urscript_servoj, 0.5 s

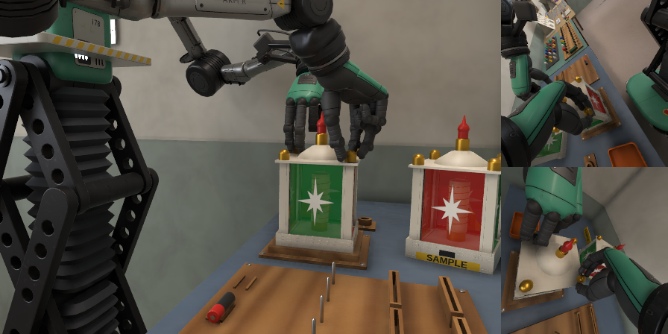R joints 36 23 -55 90 44 -55 -8, 474 26 975, 6 2 -100, 56 83 5, 19, tips 15 29 124, 24 63 125, 6 64 125, -9 40 62, -21 40 56. L joints 12 33 -24 105 65 -82 -56, 372 131 975, -2 4 -100, -7 100 4, 17, tips 14 -31 123, 24 -63 125, 6 -62 125, -10 -41 58, -22 -40 52. Torso joints 451. Base. Camera 523 -604 1028, -31 94 -13, 95 31 0
servoj([0.6323, 0.3940, -0.9669, 1.5705, 0.7716, -0.9549, -0.1322]) # right
rq_move(204) # right
set_thumb([0.015, 0.029, 0.124]) # right
set_index([0.024, 0.063, 0.125]) # right
set_middle([0.006, 0.064, 0.125]) # right
set_ring([-0.009, 0.040, 0.062]) # right
set_little([-0.021, 0.040, 0.056]) # right
servoj([0.2148, 0.5743, -0.4219, 1.8287, 1.1375, -1.4386, -0.9823]) # left
rq_move(211) # left
set_thumb([0.014, -0.031, 0.123]) # left
set_index([0.024, -0.063, 0.125]) # left
set_middle([0.006, -0.062, 0.125]) # left
set_ring([-0.010, -0.041, 0.058]) # left
set_little([-0.022, -0.040, 0.052]) # left
set_torso([0.451])
set_base([0.000, 0.000, 0.0000])

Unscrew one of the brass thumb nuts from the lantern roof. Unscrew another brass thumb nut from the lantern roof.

servoj([0.4679, 0.1737, -0.8688, 1.6179, 0.0373, -1.3080, 0.7700]) # right
rq_move(225) # right
set_thumb([0.015, 0.033, 0.124]) # right
set_index([0.023, 0.061, 0.125]) # right
set_middle([0.006, 0.061, 0.125]) # right
set_ring([-0.009, 0.040, 0.066]) # right
set_little([-0.021, 0.039, 0.059]) # right
servoj([0.5135, 0.4963, -0.6410, 1.5245, 1.3161, -1.7968, -1.7008]) # left
rq_move(226) # left
set_thumb([0.015, -0.033, 0.124]) # left
set_index([0.023, -0.060, 0.125]) # left
set_middle([0.007, -0.059, 0.125]) # left
set_ring([-0.010, -0.040, 0.066]) # left
set_little([-0.021, -0.039, 0.060]) # left
set_base([0.000, 0.000, -0.0001])
